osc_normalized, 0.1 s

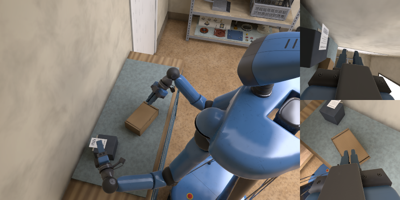R 534 132 172, 17 66 -73, 97 -22 3, 10. L 488 522 191, 92 -40 0, 0 0 100, 24. Base. Camera -142 755 1336, 46 -43 -78, -68 -74 0

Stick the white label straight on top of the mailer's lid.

[0.000, 0.000, 0.000, 0.000, 0.000, 0.000, 0.79, 0.037, 0.039, -0.064, 0.000, 0.000, -0.035, 0.48, 0.000, 0.000, 0.000]
